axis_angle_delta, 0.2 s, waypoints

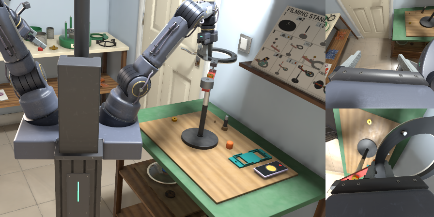R 342 -575 1161, -13 -12 -98, 69 -73 0, 25. L 371 204 1193, 46 -61 -64, -87 -45 -20, 110. Base. Camera -1337 -54 1717, 88 -17 -44, -14 -98 10

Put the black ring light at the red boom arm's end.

right position: 0.0 0.0 -0.2; rotation: 0.07 0.04 -1.00 0.7; gripper: 0.0
left position: 0.0 -0.1 0.0; rotation: -0.58 -0.81 -0.01 0.1
base: 0.0 0.0 0.0
